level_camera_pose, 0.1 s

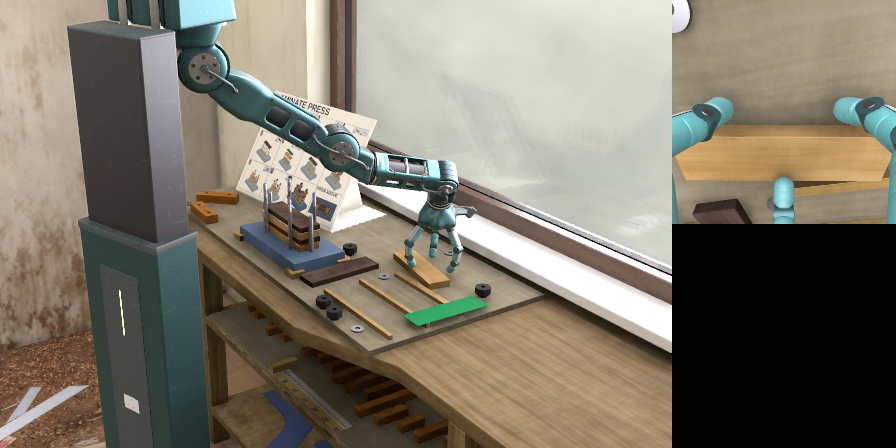R 229 884 1977, -9 100 -3, -14 -4 -99, 87, tips 0 -52 152, 45 26 153, -44 26 152. Base. Camera 926, 0 37 93, 100 0 0
R557721744491600497486496401087t500500500i500500500m500500500 B500500500

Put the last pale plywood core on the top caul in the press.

R557723744493600497486496401098t500496500i504502500m492504501
